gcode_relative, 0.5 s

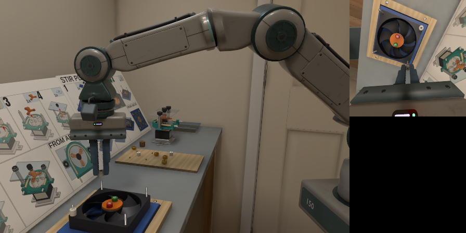R 708 -5 91, 0 0 -100, 100 7 0, 10. Base. Camera 609 585 341, -10 -97 -22, -100 10 2

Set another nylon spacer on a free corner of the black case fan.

G91 G1 X-0.8 Y2.2 Z-19.0 A0.0 B0.0 C0.0 S0.2
